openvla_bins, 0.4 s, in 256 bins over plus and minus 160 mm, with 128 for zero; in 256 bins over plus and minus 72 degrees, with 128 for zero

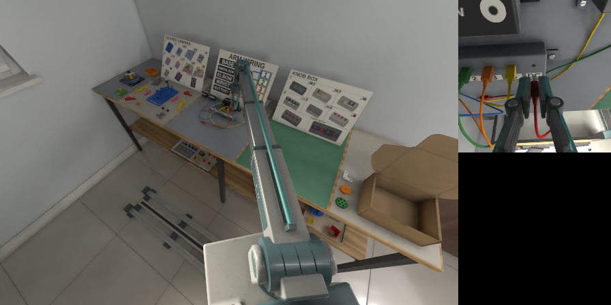R 27 -285 1078, -20 84 50, 85 41 -34, 10. Base. Camera 1561, 0 -61 -79

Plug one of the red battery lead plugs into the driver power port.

128 131 132 127 128 128 0 128 128 128
